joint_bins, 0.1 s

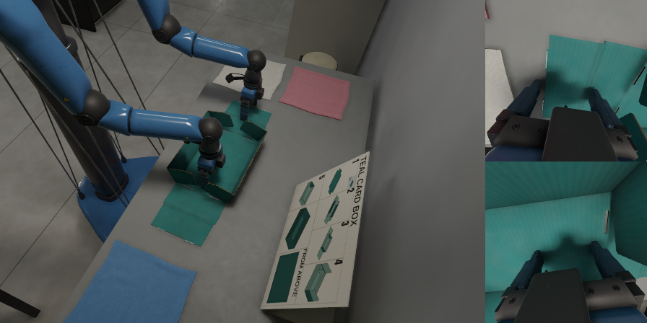R joints -19 10 75 0 -85 19, 468 -84 15, 0 0 -100, -1 -100 0, 93. L joints 7 11 75 3 -86 -11, 489 257 18, -1 -5 -100, -7 -100 5, 94. Torso joints 789. Base. Camera 721 -658 934, -15 58 -80, 94 33 6

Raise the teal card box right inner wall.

128 128 128 128 128 128 254 128 128 128 128 128 128 253 128 128 128 128
